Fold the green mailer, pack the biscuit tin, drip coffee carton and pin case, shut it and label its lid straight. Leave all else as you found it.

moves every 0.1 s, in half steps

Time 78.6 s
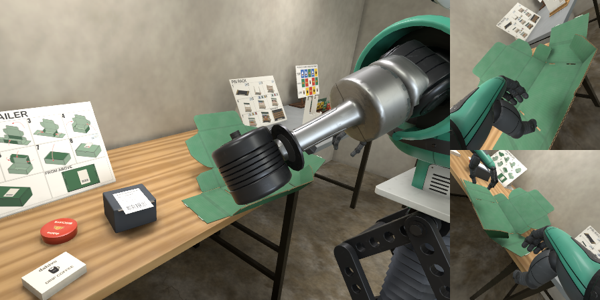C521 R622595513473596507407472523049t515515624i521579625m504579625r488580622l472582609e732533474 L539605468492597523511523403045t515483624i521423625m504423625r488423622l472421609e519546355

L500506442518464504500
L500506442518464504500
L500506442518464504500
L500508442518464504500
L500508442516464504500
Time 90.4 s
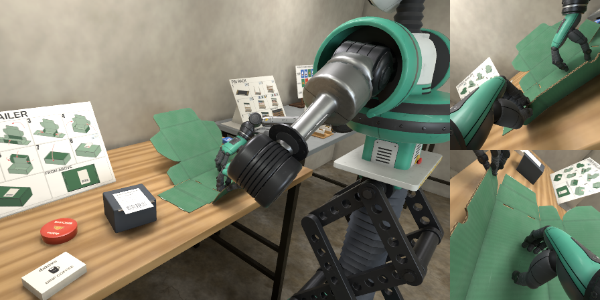C521 R520630525499600500415499448051t516513624i521579625m504579625r488580622l472582609e619567528 L513618471464587533564549441000t517460623i522448626m502451625r487453622l473451610e524551367

Rt497503500 L491496509488492485500e478490516
L486492515480488476500
L482490518475488471500
Rt497503500 L480490520475492469500
L475490523475496467500
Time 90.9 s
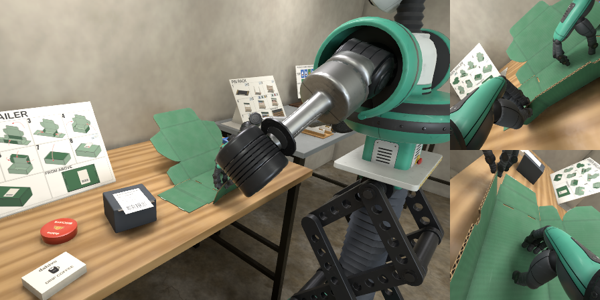C521 R520630525499600500415499448051t516514624i521579625m504579625r488580622l472582609e620567528 L510616473479596516576527440000t516461623i522448626m502451625r487453622l473451610e519550372

L475492523477496469500
Rt496504501 L482494518483490474500
L491496513488480483500i497525487r501506497
L497498508495468489500
L504498504498462496500
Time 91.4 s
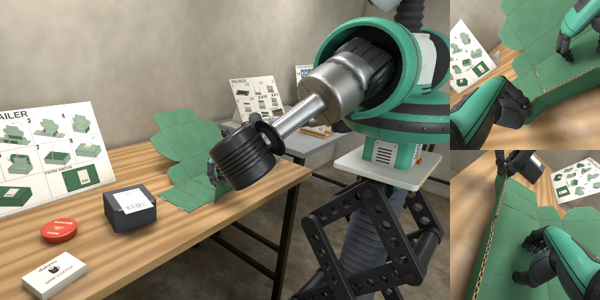C521 R520630525499600500415499448051t515513625i521579625m504579625r488580622l472582609e620567528 L508616476497600502586503449000t516461623i521449626m502451625r487453622l473451610e516552379

Rt497504499 L506498501500460498500
Rt497504499 L506498501500458498500e509530531
L504500502500458498500
L504498502500458500500
Rt497504500 L506498503500458500500
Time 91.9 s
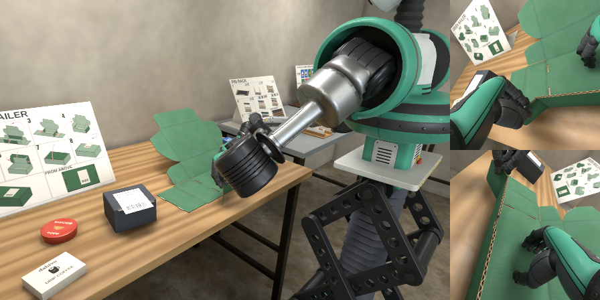C521 R520630525499600500415499448050t515514624i521579625m504579625r488580622l472582609e620567528 L510616475499600502598502482000t516461623i521448626m502451625r487453622l473451610e519560386

L506500503500458500500
L506500503500458500500e514528538
L506500503502458500500e508520539
L506500503500458500500m503509495
L506500505500460498500
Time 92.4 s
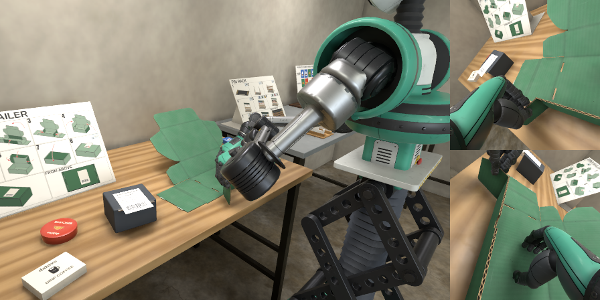C521 R520630525499600500415499448049t515515624i521579625m504579625r488580622l472582609e620568528 L513616476498600502598502518000t516461623i521449626m502451625r487453622l473451610e522567396

L504500504500464498500
L505500507500468498500i498524488r503507496e486490537
L505500507500468498500e436440551
L504500504500464500500e417412561
L502502502500460498500e435420561
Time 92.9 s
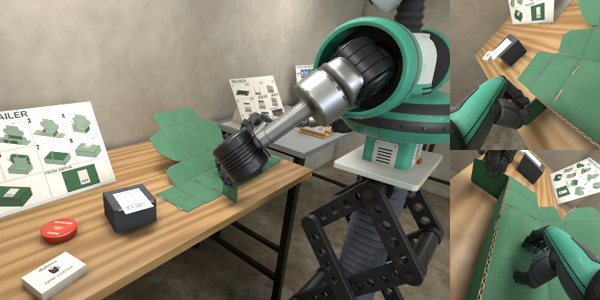C521 R520630525499600500415499448049t514515624i521579625m504579625r488580622l472582609e620567528 L515616477497600502588501547000t516461623i521448626m504450625r488453621l473451610e515560407

L504500502498458498500r501506497e460440556
Rt498502500 L504500504498458498500e477456550
L502500504498458498500e485468543
L502500504500458496500e492476535
Rt498501500 L503500506500458496500e495482530
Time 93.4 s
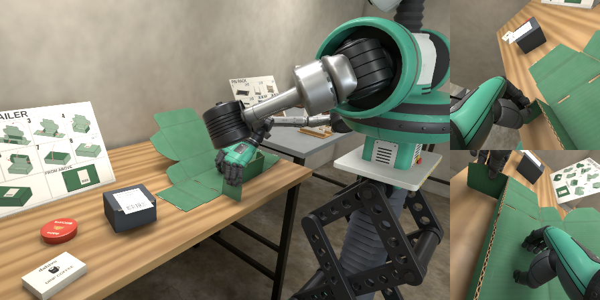C521 R520630525499600500415499448048t515516624i521579625m504579625r488580622l472582609e620567528 L517616478497600502566501575000t516461623i521449626m504450625r488452622l473451610e509549420

Rt498500500 L502500504500468498500e498486522
L500500502500482498500
Lt505461476i497523488r501508495
Rt498499501
hold
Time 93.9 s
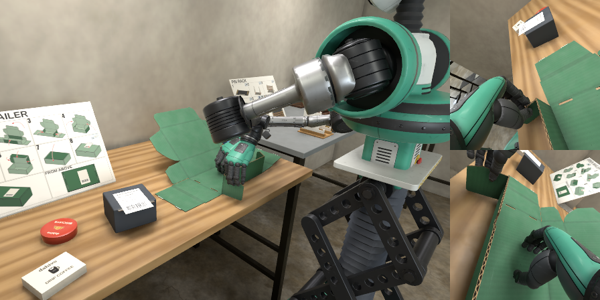C521 R520630525499600500415499448048t515516624i521579625m504579625r488580622l472582609e620567528 L517616479497600502554500584000t516461623i522449626m504450625r488452622l473451610e509548423

Rt498499501 L498498498498504498500t502478491i498512495m501505497r501504498
L496498496498514498500t499500500i499500500m500501500r501500500
R506520503t498498500 L494498495498520498500t500501500i499499500m500499500r500499500l500499500
L494500495500522498500t500501500i500498500m500498500r500498500l500498500
L494500497500522500500t500501499i500498500m500498499r500498500l500497500
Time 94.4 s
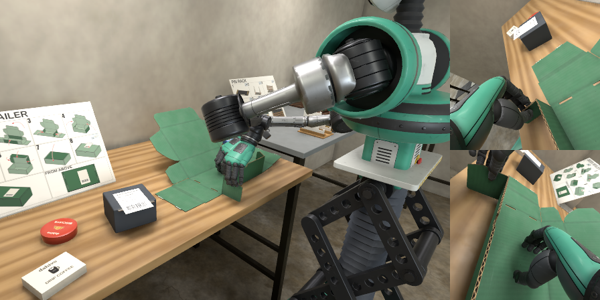C521 R520630525499600500415499447049t514515624i521579625m504579625r488580622l472582609e620567528 L516616478498600502564500577001t516464624i521447626m504448626r488450622l473450610e508546421

L494500497498522500500t500501499i500497500m500497499r500498500l500496500
Rt499498501 L494500499498522500500t500508500i500489500m500490500r501492500l499489500
L496500500498522498500t499514500i500483500m500486500r500487500l500481500
L496502498500524498500t499518500i500484499m500483500r500483500l500485500e491484491
Rt499497501 L494502497500522500500t499510500r500489499l500487500
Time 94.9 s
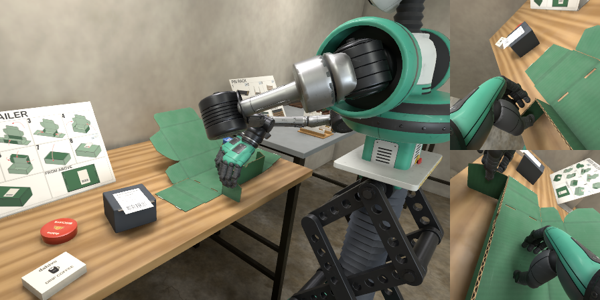C521 R520630525499600500415499448049t514515624i521579625m504579625r488580622l472582609e620567528 L515615477499600501578500562029t515477624i521432626m504434625r488437622l472432610e506544418

L494484497500520500500t500502500r500491499
L496456498498518500500t500497501l500495500
Rt499497500 L494434499498516500500
L496430500498514500500
Rt499496500 L496444500500512500500
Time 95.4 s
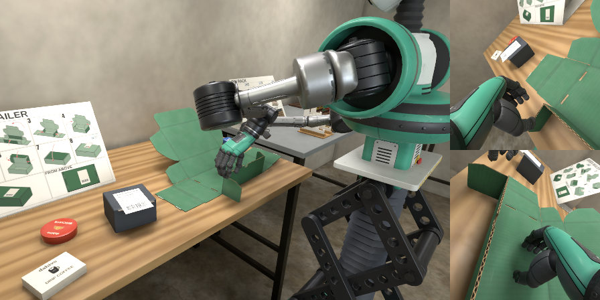C521 R520630525499600500415499447049t515515624i521579625m504579625r488580622l472582609e620567528 L514604476499600501587501549036t515479625i521428625m504428625r488428621l472425610e503537414

L498472502
hold
Rt500496500 L500502502
hold
L492500501498508500500t500505499i500495500m500495500r500494500l500495500
